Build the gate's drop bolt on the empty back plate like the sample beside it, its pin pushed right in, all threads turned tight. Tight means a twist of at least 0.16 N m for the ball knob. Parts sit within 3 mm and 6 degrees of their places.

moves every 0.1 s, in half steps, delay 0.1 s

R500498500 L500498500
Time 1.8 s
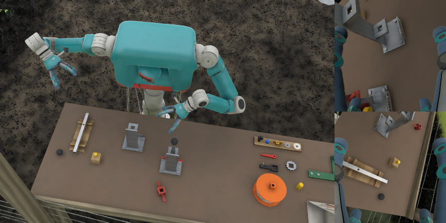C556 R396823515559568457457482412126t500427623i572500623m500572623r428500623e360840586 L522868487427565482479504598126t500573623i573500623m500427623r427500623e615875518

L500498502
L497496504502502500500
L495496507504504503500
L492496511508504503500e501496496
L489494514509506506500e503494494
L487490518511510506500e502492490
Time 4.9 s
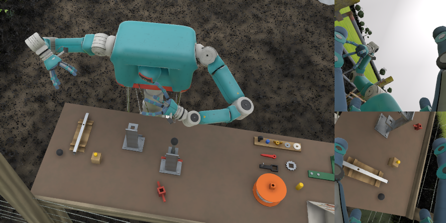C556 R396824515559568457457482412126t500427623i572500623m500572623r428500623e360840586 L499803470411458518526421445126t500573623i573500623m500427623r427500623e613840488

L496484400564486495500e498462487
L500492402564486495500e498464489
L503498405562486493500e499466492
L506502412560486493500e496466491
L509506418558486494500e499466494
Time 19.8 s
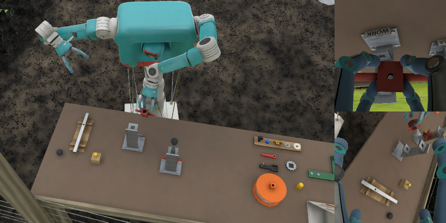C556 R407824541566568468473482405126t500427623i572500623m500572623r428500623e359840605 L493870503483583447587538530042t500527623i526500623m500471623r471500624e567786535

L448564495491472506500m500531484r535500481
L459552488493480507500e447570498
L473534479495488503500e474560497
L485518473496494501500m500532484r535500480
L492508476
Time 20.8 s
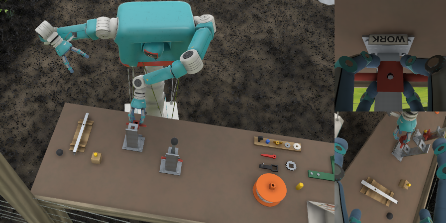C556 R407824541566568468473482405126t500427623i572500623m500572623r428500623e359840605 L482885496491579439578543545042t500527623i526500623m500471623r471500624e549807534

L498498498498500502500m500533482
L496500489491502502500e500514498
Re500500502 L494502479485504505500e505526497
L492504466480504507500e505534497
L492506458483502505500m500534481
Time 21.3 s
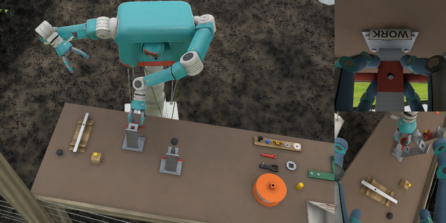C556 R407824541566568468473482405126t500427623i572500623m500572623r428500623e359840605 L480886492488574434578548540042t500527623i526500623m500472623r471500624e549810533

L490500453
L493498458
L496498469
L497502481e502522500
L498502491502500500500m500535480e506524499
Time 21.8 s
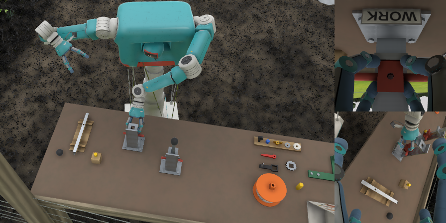C556 R407824541566568468473482405126t500427623i572500623m500572623r428500623e359840605 L478888481487570430577552537042t500527623i526500623m500472623r471500624e548816534

L500500498504500499500e506516499
L500498500506500499500e500502500
L500498500506500499500
hold
hold
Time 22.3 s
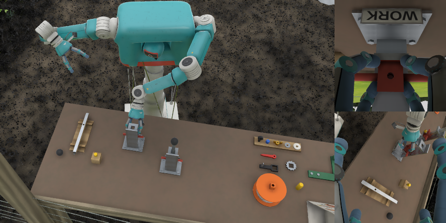C556 R407824541566568468473482405126t500427623i572500623m500572623r428500623e359840605 L478888481487573433577550539042t500527623i526500623m500472623r471500624e549818534

Lt500503500i503500500m500532481r533500481
Lt500512500i512500500m500524486r525500485
Lt500517500i517500500m500517489r518500489
Lm500515491r516500490
Lm500512493r514500492
Lm500510495r512500494
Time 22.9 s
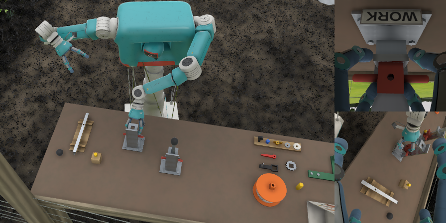C556 R407824541566568468473482405126t500427623i572500623m500572623r428500623e359840605 L478888481487573433577550539057t500541623i539500623m500471621r470500621e549819534

Lm500507497r509500496
L500496500m500505498r507500497
Lm500503499r504500498
Lm500501500r502500500
Lm500499501r499500501
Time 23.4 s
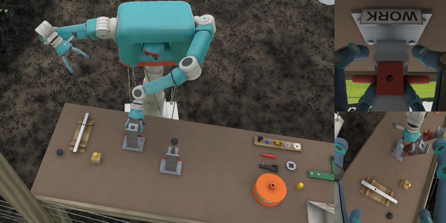C556 R407824541566568468473482405126t500427623i572500623m500572623r428500623e359840605 L478888481487573433577550539061t500544623i543500623m500469620r470500620e549819534

Lm500496502r497500502
Lm500494502r495500502
Lm500493502r494500502
Lm500492501r492500501
Lm500493501r492500501
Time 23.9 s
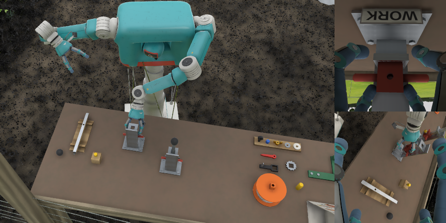C556 R407824541566568468473482405126t500427623i572500623m500572623r428500623e359840605 L478888481487573433577550539067t500544623i543500623m500464622r465500622e549818534

hold
Lm500497500r496500500
Lm500498500
hold
Lr499500500
hold
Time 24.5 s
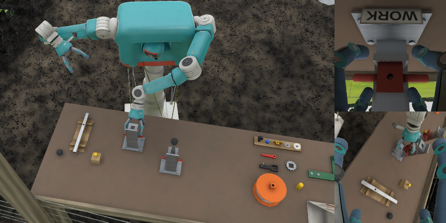C556 R407824541566568468473482405126t500427623i572500623m500572623r428500623e359840605 L478888481487573433577550539074t500544623i543500623m500457623r457500623e549818534

hold
Rt500507500i494500500m500494500r506500500 L502496511
Rt500512500i488500500m500488500r512500500 L504496523
L505492540
Rt500509499i490500499m500490499r510500499 L510488555
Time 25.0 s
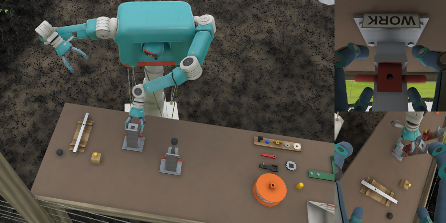C556 R407824541566568468473482405115t500436624i564500624m500564624r436500624e359840605 L479888484487573433577550539074t500544623i543500623m500457623r457500623e550818533

Rt500506500i490500500m500490500r510500500 L521482561502498500500
Rt500506500i489500500m500489500r511500500 L536476558502494502500
Rt500505500i488500500m500488500r512500500 L559464543501488506500
Rt500506500i489500500m500489500r511500500e500498500 L580454529501482508500e569460488
Rt500507500i489500500m500489500r511500500 L595446515502478509500e583452493
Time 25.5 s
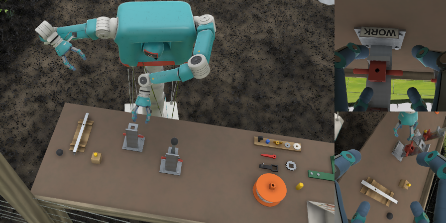C556 R406824541566568468473482405090t500446623i549500623m500549623r451500623e359840605 L489882497489573433573552544074t500544623i543500623m500457623r457500623e559812531

Rt500508500i488500500m500488500r512500500 L600440510502476511500e590454498
Rt500508500i488500500m500488500r512500500 L602438507502476511500e595458505
Rt500509500i488500500m500488500r512500500 L603436503500476510500e593456513
Rt500510500i489500500m500489500r511500500 L604438501500476510500
Rt500512500i494500500m500494500r506500500 L602436500500476510500
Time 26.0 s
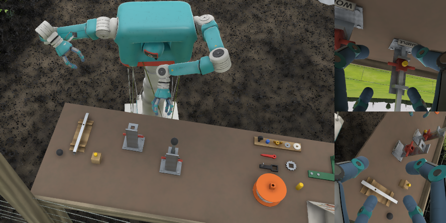C556 R407824541566568468473482405062t500457623i533500623m500533623r467500623e359840605 L517866499497574432556557559074t500544623i543500623m500457623r457500623e583800531

Rt500512500i495500500m500495500r505500500 L604436501500476510500
Rt500504500i497500499m500497499r503500499 L602434500500476512500e595464546
Rt500509497i484500494m500484494r516500494 L604436501500476510500e589460555
Rt500504500i499500500m500499500r501500500 L603438503498476510500
Rt500509497i489500496m500489496r511500496 L602438507498476510500
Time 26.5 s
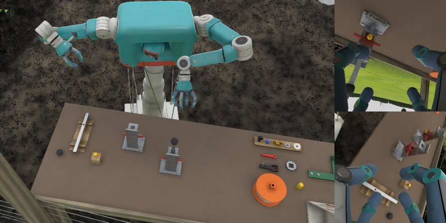C556 R407824541566568468473482405037t500471622i522500621m500522621r478500621e359840605 L545849499504574432536562570074t500544623i543500623m500457623r457500623e609790542

Rt500517494i481500491m500481491r519500491 L602440509498474510500
Rt500500501i505500502m500505502r495500502 L604442511498476510500
L605442515496476511500e571482590
Ri516500506m500516506r484500506 L606444522496476511500e565484597
L607448528496476509500
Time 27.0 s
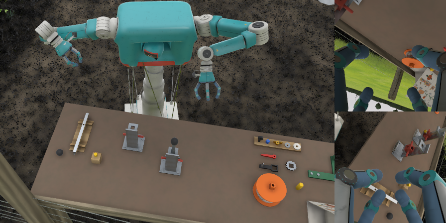C556 R407823541566568468473482405032t500476622i521500622m500521622r479500622e359840605 L573834501512572432513567573074t500544623i543500623m500457623r457500623e631784563

L606452534496476509500
L605454538496476511500
L606458544496478511500
L603462549494478509500
L596468550495480507500
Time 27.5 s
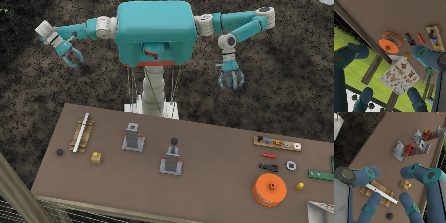C556 R407824541566568468473482405039t500474623i526500623m500526623r474500623e359840605 L602822511519572433490569571074t500544623i543500623m500457623r457500623e645785593

L585474548497482508500
L562482538497486506500
L538488525497492504500
L518494511500496502500
hold
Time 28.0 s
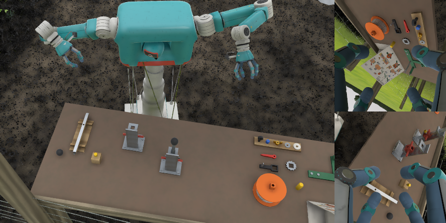C556 R407824541566568468473482405039t500474623i526500623m500526623r474500623e359840605 L620817521523570433478571567074t500544623i543500623m500457623r457500623e648789615

hold
hold
hold
hold
hold
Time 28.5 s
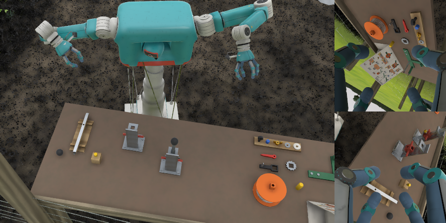C556 R407824541566568468473482405039t500474623i526500623m500526623r474500623e359840606 L620817521524571433477571567074t500544623i543500623m500457623r457500623e648790616

R500496502
hold
hold
hold
R508486489500500488500
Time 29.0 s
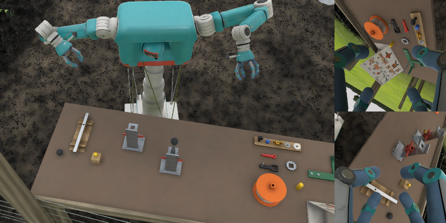C556 R407823541566568468473482405039t500474623i526500623m500526623r474500623e359840606 L620817521524571433477571567074t500544623i543500623m500457623r457500623e648790616

R518472477501502472500
R528454458503504452500
R533442445506506436500
R526434434507508428500
R519432430509510427500
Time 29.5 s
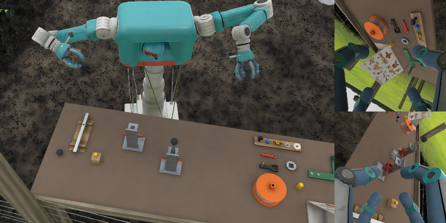C556 R413812531586539467465497406039t500474623i526500623m500526623r474500623e359842600 L620817521524571433477571567074t500544623i543500623m500457623r457500623e648790616

R508432426513512427500e513528462
R496436422515516428500e515528464
R483442417517518430500e517530462
R475448416521518433500e517526464
R467456413524518435500e514518466
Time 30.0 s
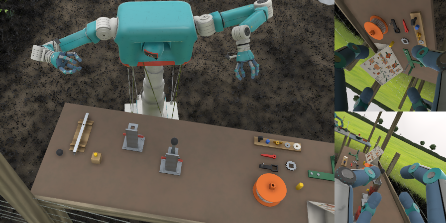C556 R413795509588484456463534414039t500474623i526500623m500526623r474500623e363849589 L620817521524571433477571567074t500544623i543500623m500457623r457500623e648790616

R462466410526520436500
R458480407530522438500
R454492406531522441500
R452506406535522443500
R455518404539520444500
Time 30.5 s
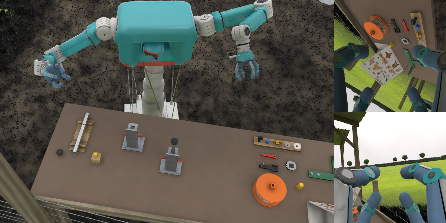C556 R401789483559455433480573434039t500474623i526500623m500526623r474500623e366852580 L620817521524571433477571567074t500544623i543500623m500457623r457500623e648790616

R459532405540520446500
R462544408544520449500
R467556413547520454500
R474568418549520456500
R481580425550520458500
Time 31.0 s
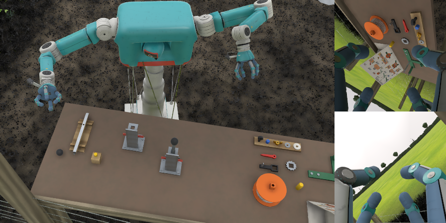C556 R390801458525468409512595470039t500474623i526500623m500526623r474500623e363841575 L620817521524571433477571567074t500544623i543500623m500457623r457500623e648790616

R486588432554520461500e499412463
R492594444556518463500
R499600453557518468500
R506604467560518470500
R514606478562516471500
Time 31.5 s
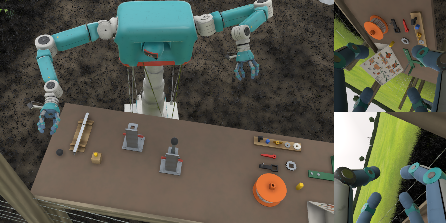C556 R387827441503511401543590511039t500474623i526500623m500526623r474500623e364820565 L620817521524571433477571567074t500544623i543500623m500457623r457500623e648790616

R520608491564516473500
R526606503567516476500
R529600518569516478500
R533592529571516479500
R533580543570516482500
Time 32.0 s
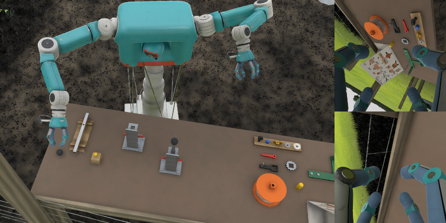C556 R393857442497565424565559548039t500474623i526500623m500526623r474500623e371812552 L620817521524571433477571567074t500544623i543500623m500457623r457500623e648790616

R533568555570516484500
R529554564571516489500
R526542570571516491500
R520534567564516494500
R514536557554514496500
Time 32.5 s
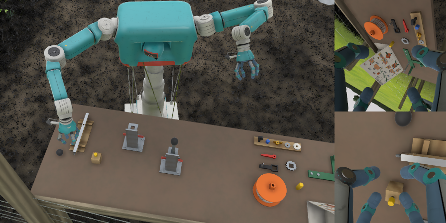C556 R401873459499598479579513560039t500474623i526500623m500526623r474500623e381814541 L620817521524571433477571567074t500544623i543500623m500457623r457500623e648790616

R508552536533508498500
R503564517514502501500
R499554506504500501500
R497534504
R502516502
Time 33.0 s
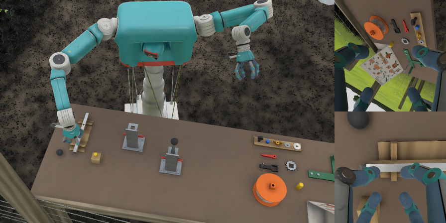C556 R402887466500600501582500558039t500474623i526500623m500526623r474500623e386821536 L620817521524571433477571567074t500544623i543500623m500457623r457500623e648790616

hold
R500496500
hold
R500498500
R500508498
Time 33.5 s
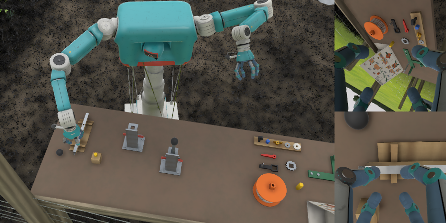C556 R402889466500600500582500558039t500474623i526500623m500526623r474500623e387822536 L620817521524571433477571567074t500544623i543500623m500457623r457500623e648790616

R499520496
R499534494500498502500
R499544494
R499544496500498502500
R500536498t500501500i499500500m500499500r501500500
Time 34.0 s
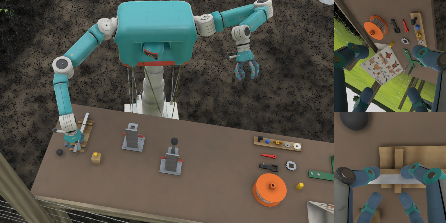C556 R402897464499600500581501558039t500474623i526500623m500526623r474500623e389826534 L620817521524571433477571567074t500544623i543500623m500457623r457500623e648790616

R500524500t500505498i493500498m500493498r507500498
R500514502t500501500i499500500m500499500r501500500
Rt500506498i492500497m500492497r508500497
Rt500499501i502500501m500502501r498500501
Rt500502501i498500501m500498501r502500501
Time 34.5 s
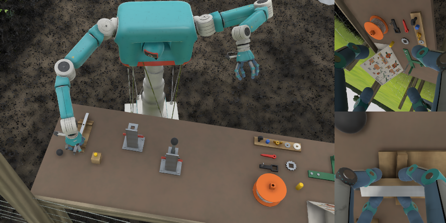C556 R402902464499600500581501559031t500478622i522500622m500522622r478500622e391830533 L620817521524571433477571567074t500544623i543500623m500457623r457500623e648790616

Rt500502501i499500501m500498501r502500501
Rt500504501i497500501m500497501
Rt500505500i495500500m500496500r505500500
Rt500505500m500495500r500500501
Rt500506500i495500500m500497500r499500500
Rt500507497i492500496m500491496r509500496
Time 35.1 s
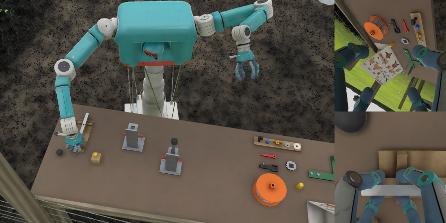C556 R402902464499600500581501559024t500482624i519500624m500520624r479500624e391830533 L620817521524571433477571567074t500544623i543500623m500457623r457500623e648790616

Rt500519489i474500484m500473484r528500483
Rt500528478i462500468m500460467r541500467
Rt500530475i461500464m500458462r542500463
Rt500529476
Rt500528477
Rt500528478
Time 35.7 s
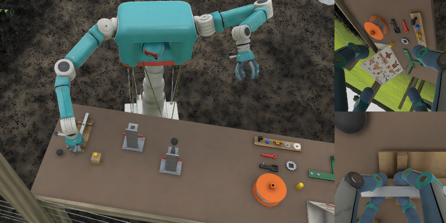C556 R402902464499600500581501559018t500486622i516500622m500518622r482500622e391830533 L620817521524571433477571567074t500544623i543500623m500457623r457500623e648790616

hold
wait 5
R502488500
R502478500
R500462502
R498448502
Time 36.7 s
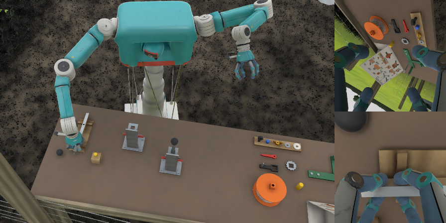C556 R402901464499600500581501559018t500486622i516500622m500518622r482500622e391829533 L620817521524571433477571567074t500544623i543500623m500457623r457500623e648790616

R500442502t500527479i461501465r540501465e492466501
R502440502
R502452502i461501464m499459461r540501465
R500468502i461501464m499459461r540501465
Ri461501463m499459461r540501465
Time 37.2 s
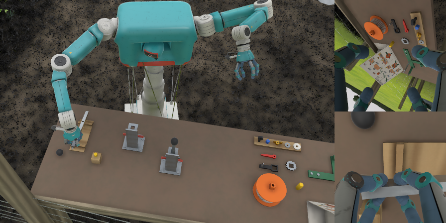C556 R402888464499600499581502559018t500486621i515500622m500518623r483500622e388822535 L620817521524571433477571567074t500544623i543500623m500457623r457500623e648790616

Ri461501463m499459461r540501465
Ri461501463m499459461r540501465
Ri461502464m499459461r539502466
R499494504504500499500i461502464m499459461r539502466
Rt500527480i461502464m499459461r539502466
Ri461502464m499459461r539502466 B496500500
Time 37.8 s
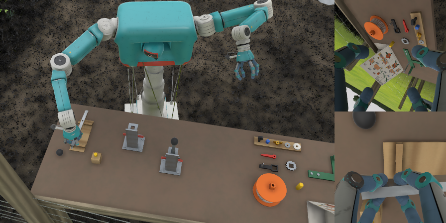C556 R402887464499600499581501559018t500486621i515500622m500518623r483500621e388821535 L620817521524571433477571567074t500544623i543500623m500457623r457500623e648790616

Ri461502464m499459461r539502466 B483500500
Ri461502464m499459461r539502466 B468500500
Ri461502463m499459460r539502466 B458500500
Ri461502463m499459460r539502466 B456500500
Ri461502463m499459460r539502466 B462500500
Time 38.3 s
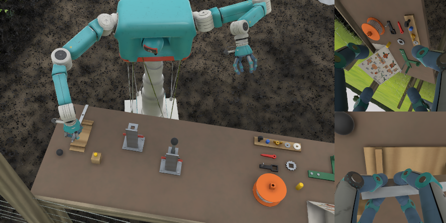C556 R401887476499600500581501559018t500486621i515500622m500518623r483500621e387821547 L619817533524571433477571567074t500544623i543500623m500457623r457500623e647790628

Ri461502463m499459460r539502466 B476500500
Ri461502463m499459460r539502466
Ri461502463m499459460r539502466
Ri461502463m499459460r539502466
Rt500526481i461502463m499459460r539502466
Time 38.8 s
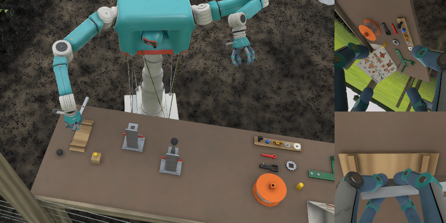C556 R400887487499600500581501559018t500486621i515500622m500518623r483500621e386821557 L618817543524571433477571567074t500544623i543500623m500457623r457500623e646790638

Ri461502463m499459460r539502466
Ri461502463m499459459r539503466
Ri461502463m499459459r539503466
Ri461502463m499459459r539503466
Ri461503463m499459459r539503466
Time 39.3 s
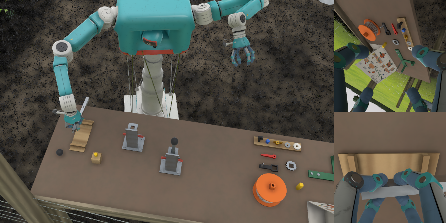C556 R400887487499600500581501559018t500486621i515500622m500518623r483500621e386821557 L618817544524571433477571567074t500544623i543500623m500457623r457500623e646790639

Ri461503463m499459459r539503466
R504490499500500500500i461503463m499459459r539503466
R509482494498500500500i461503463m499459459r539503466
R521468488492500501500i461503463m499459459r539503467
R538450483481500503500i461503463m499459459r539503467
